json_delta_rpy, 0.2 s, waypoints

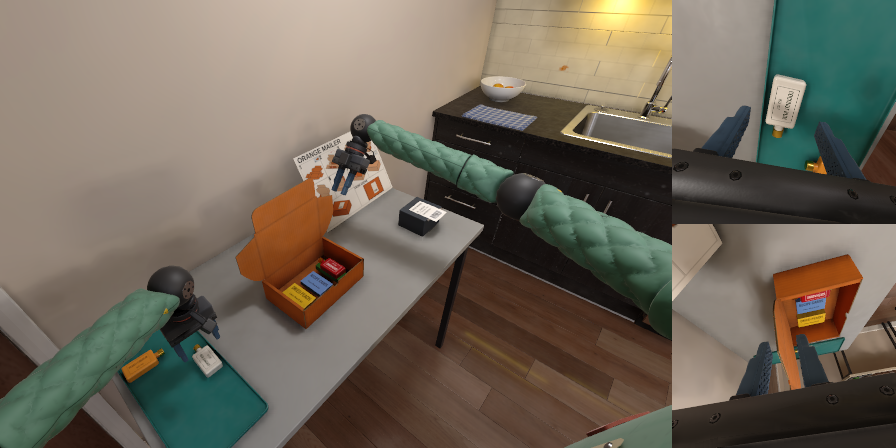R 1000 -54 228, -25 56 -79, -91 -41 1, 29. L 721 459 87, 0 -1 -100, -35 94 0, 74. Base. Camera 130 330 816, 73 -31 -61, -41 -91 -4

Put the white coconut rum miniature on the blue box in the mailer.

{"right": {"position": {"x": 0.0, "y": 0.3, "z": 0.0}}, "left": {"position": {"x": 0.4, "y": 0.1, "z": -9.5}}}
